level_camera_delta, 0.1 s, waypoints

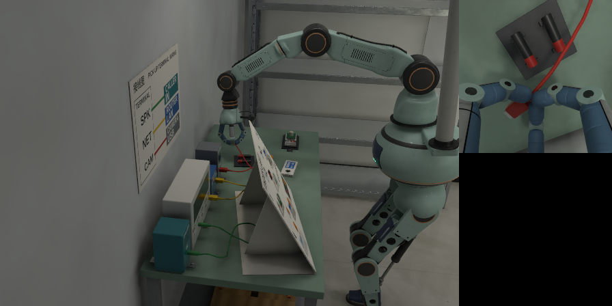R 22 742 1581, 8 98 -16, -86 -1 -51, 3, tips 0 -13 132, 3 2 131, -9 6 131. Base. Camera 797, 1 44 90, 100 -1 0

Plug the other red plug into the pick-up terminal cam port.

R500490495500500501497t500507496i493495495m507495495 B500500500
